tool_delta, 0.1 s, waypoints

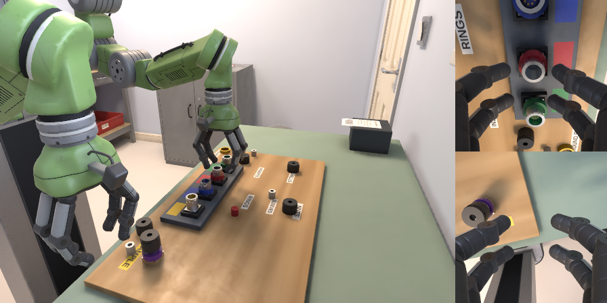R -186 266 314, 0 100 0, -56 0 -83, 40, tips 18 -28 147, 18 28 147, -18 28 147, -18 -28 146. L -24 303 621, 0 100 0, -91 0 42, 40, tips 18 28 146, 18 -28 146, -18 -26 146, -18 26 146. Base. Camera 374, -1 40 91, 100 2 0

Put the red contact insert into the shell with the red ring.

R500500500500499500501t500500500i500500500m500500500r500500500 L528465470500500531501t500500500i500501500m500498500r500501500 B500500500
